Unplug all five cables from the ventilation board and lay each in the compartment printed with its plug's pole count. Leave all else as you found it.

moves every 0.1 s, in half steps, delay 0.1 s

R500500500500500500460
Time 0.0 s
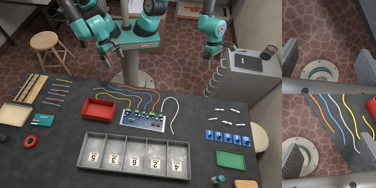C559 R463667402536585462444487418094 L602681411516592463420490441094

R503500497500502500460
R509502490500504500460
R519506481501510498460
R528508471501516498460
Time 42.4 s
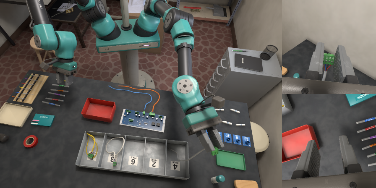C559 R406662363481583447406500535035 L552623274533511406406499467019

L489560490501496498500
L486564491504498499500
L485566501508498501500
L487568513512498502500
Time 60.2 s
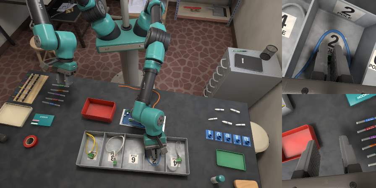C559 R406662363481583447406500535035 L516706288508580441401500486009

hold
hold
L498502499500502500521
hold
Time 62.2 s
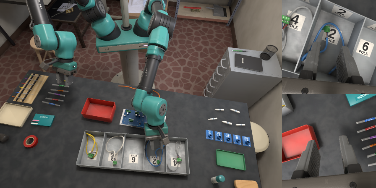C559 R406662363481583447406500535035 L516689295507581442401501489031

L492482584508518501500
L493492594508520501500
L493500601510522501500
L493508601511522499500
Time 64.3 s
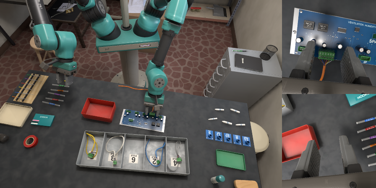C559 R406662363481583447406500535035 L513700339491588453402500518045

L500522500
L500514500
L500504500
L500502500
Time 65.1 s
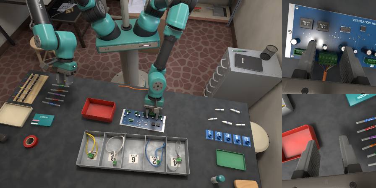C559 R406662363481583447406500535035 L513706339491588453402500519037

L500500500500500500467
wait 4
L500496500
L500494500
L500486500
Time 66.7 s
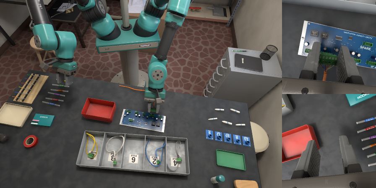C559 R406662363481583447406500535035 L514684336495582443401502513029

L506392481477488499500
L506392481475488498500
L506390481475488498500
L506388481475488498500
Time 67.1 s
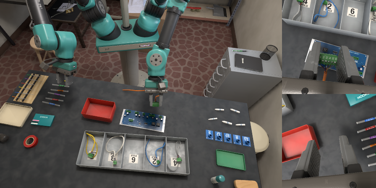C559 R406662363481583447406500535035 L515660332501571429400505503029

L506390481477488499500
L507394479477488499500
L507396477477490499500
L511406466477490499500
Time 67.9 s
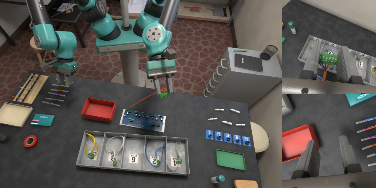C559 R406662363481583447406500535035 L520618318516543411401504484029

L530474400479490500500
L532478395479490500500
L529476398480492498500
L523480415482492498500
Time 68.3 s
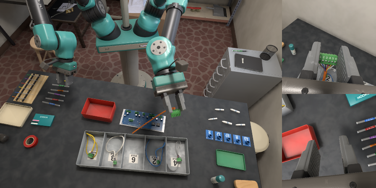C559 R406662363481583447406500535035 L526612296523529407403502476029

L521486429484492499500
L515490448488496498500
L510494468494498498500
L507496485
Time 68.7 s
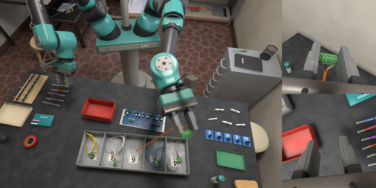C559 R406662363481583447406500535035 L531608281528519406404500472029

hold
hold
hold
hold
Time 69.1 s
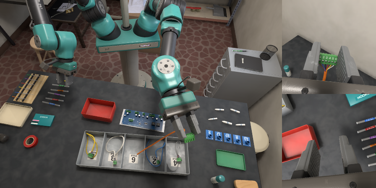C559 R406662363481583447406500535035 L531608279528518406404500471029

hold
hold
hold
hold
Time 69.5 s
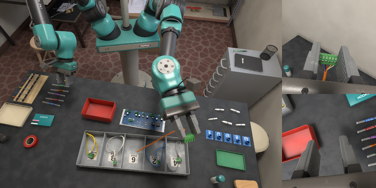C559 R406662363481583447406500535035 L531608279528518406404500471029

hold
hold
hold
hold
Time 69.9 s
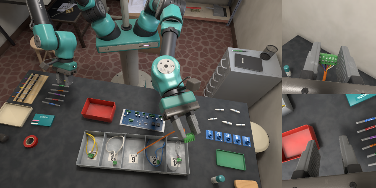C559 R406662363481583447406500535035 L531608279528518406404500471029

hold
hold
hold
hold
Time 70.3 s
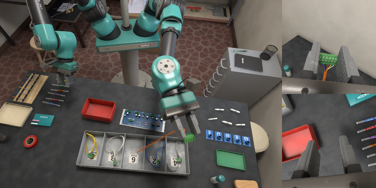C559 R406662363481583447406500535035 L531608279528518406404500471029

hold
L487516487486496504500
L475532473473492506500
L463552465466490508500
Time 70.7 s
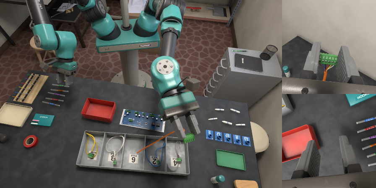C559 R406662363481583447406500535035 L531609278529515406405498470029

L455558471467490510500
L445570482474490517500
L444568499481488521500
L437570505489490522500
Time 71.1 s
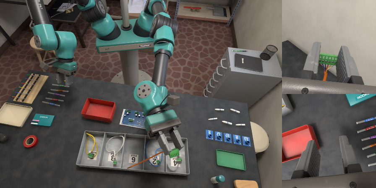C559 R406662363481583447406500535035 L521621273536496407408483465029

L435566506495494522500
L431562513501498517500
L432560522506504513500
L442558530514512509500
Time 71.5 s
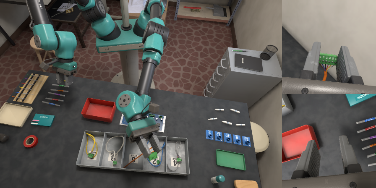C559 R406662363481583447406500535035 L507636274541498409413467462029

L450562532522518505500
L465566516523520499500
L475576492524524497500
L487582469519526493500
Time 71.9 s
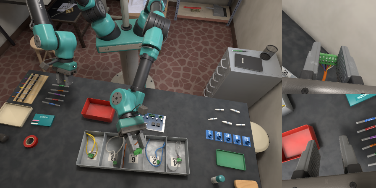C559 R406662363481583447406500535035 L496649280530511405410469468029

L490582459515526492500
L485578462509524492500
L478574470504520495500
L468572483501516496500
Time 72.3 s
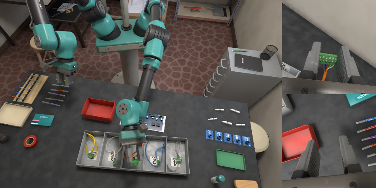C559 R406662363481583447406500535035 L493666272514521403405477481029

L461564496501510498500
L461558504502506501500
L459554510503502503500
L468542509505500504500
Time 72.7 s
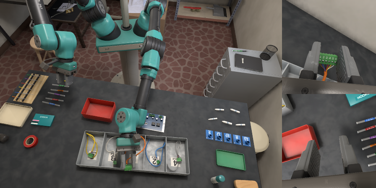C559 R406662363481583447406500535035 L485681271505523403403478489029

L475536507508502502500
L487524508510502503500
L494518511511500504500
L503508518512500502500
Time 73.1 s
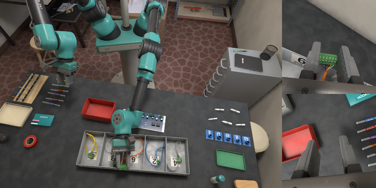C559 R406662363481583447406500535035 L480689273504528404403477489029

L508506528515498499500
L513502544520496496500
L515502557523496495500
L520508561526496492500
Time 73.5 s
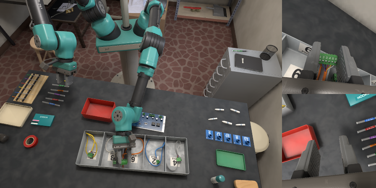C559 R406662363481583447406500535035 L481691279505538408403479485029

R500500500 L521518559528494490500
L521520547528494492500
L521518528528496492500
L521526507526496492500
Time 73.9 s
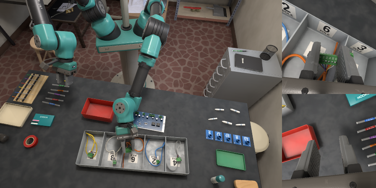C559 R406662363481583447406500535035 L485693291511554417403487479029

L519534493523496493500
L516540482520496496500
L514536477514498496500
L511530478510498495500
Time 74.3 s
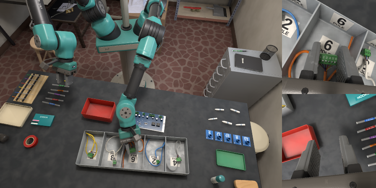C559 R406662363481583447406500535035 L489700290515568428403496475029

L510518482506498496500
hold
L503502497501500498500
hold
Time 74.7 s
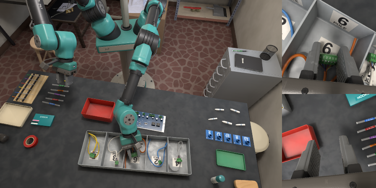C559 R406662363481583447406500535035 L491704287518571432403499474029

hold
hold
L500500500500500500511
hold
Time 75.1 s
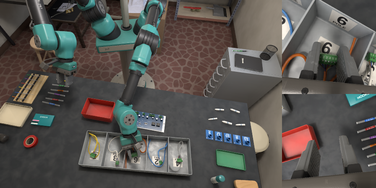C559 R406662363481583447406500535035 L491704286518571432403500474029

hold
hold
hold
hold
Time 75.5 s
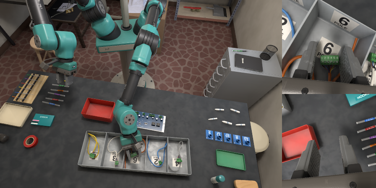C559 R406662363481583447406500535035 L491704286518571432403500474040

L500492500
L499480502
L500464506
L501450509
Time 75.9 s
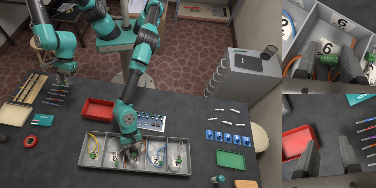C559 R406662363481583447406500535035 L491702287518571432403500474040

L505438512
L509432518500498500510
L519436531
L532446544502496501500
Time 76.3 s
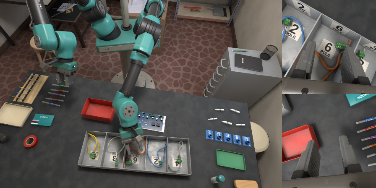C559 R406662363481583447406500535035 L493688290518571432404500473048

L551464556504492501500
L562476568504492501500
L570482577504490501500
L570486577505490504500
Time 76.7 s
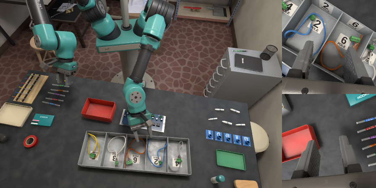C559 R406662363481583447406500535035 L504680303521572434405500469050

L571486580505490504500
L575488581506490502500
L573488580506490502500
L574488578506490502500
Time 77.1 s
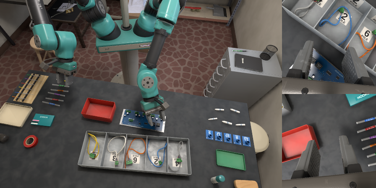C559 R406662363481583447406501535035 L519677320525574438408499462050

L572486578504490501500
L574486578504488501500
L574486578506488502500
L572488578505490504500
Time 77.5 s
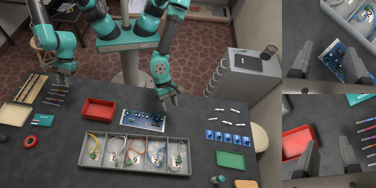C559 R406662363481583447406501535035 L534674337529576442411499454050

L571488580505490504500
L573486580504490501500
L573486580504490501500
L572486578506490502500
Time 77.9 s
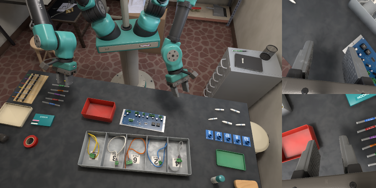C559 R406662363481583447406501535035 L550671354531578446414499448050

L570486577506488502500
L571486580504488501500
L573486580504490501500
L572486578504490501500
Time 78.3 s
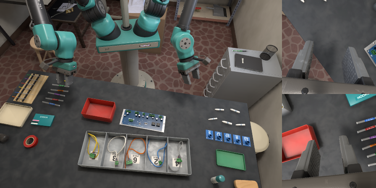C559 R406662363481583447406501535035 L565667372534580451419499441050

L570486577504490501500
L568486576504490501500
L559488565504492501500
L548490553504492501500
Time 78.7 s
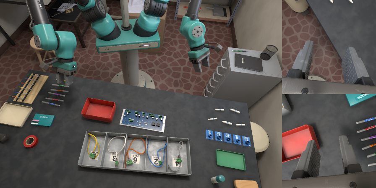C559 R406662363481583447406501535035 L580664388537582456423500436050

L533494536
L520496521502498501500
L511498510
hold
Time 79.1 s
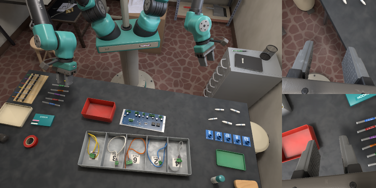C559 R406662363481583447406500535035 L587663395537583458425500434050

hold
L498500499
hold
hold
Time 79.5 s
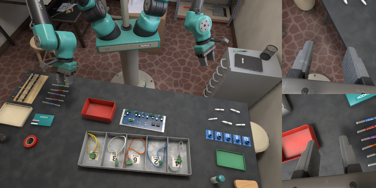C559 R406662363481583447406500535035 L587663395538583458425500434050

hold
hold
hold
hold
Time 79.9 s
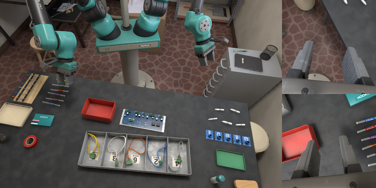C559 R406662363481583447406500535035 L587663395538583458425500434050

done
